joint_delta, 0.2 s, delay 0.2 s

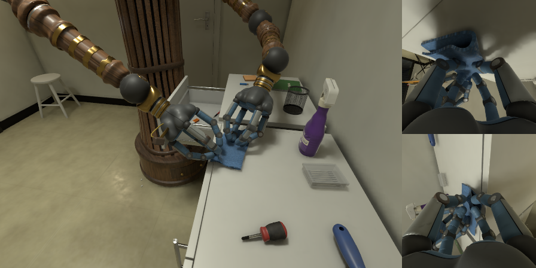R joints 51 84 -126 89 -31 -3 -20, 836 -226 843, 63 52 -58, -76 28 -58, 23, tips 0 -22 180, 21 0 178, 0 21 179, -21 0 178. L joints 17 59 -79 63 83 -51 -87, 830 -126 832, 16 -64 -75, 55 69 -47, 27, tips 0 23 178, 23 0 179, 0 -23 179, -24 0 179. Torso joints 354. Camera 1188 -504 1223, -67 45 -59, 56 83 -1

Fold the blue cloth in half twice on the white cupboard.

R516492513486491526492485t500506497i495500498m500494498r505500498 L499499500498500501499505t500505502i504503502m500500500r500500500
